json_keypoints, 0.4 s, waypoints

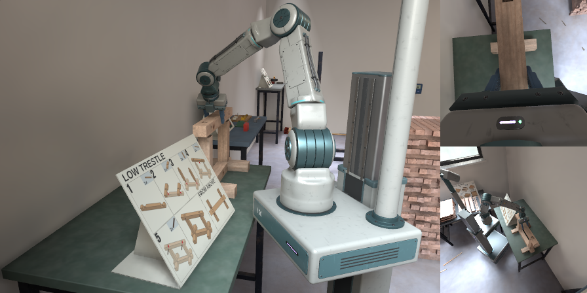R 171 -540 263, -26 -45 -85, -86 51 0, 50. Base. Camera 541 771 526, -27 -92 -27, -96 29 0
{"arm": {"points": [202.7, -485.6, 365.1, 201.2, -557.6, 262.9, 141.0, -522.1, 262.7]}, "base": [0.0, 0.0, 0.000]}

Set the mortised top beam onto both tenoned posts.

{"arm": {"points": [203.2, -485.8, 357.1, 197.3, -555.3, 255.0, 145.7, -524.9, 254.8]}, "base": [0.0, -0.1, 0.000]}
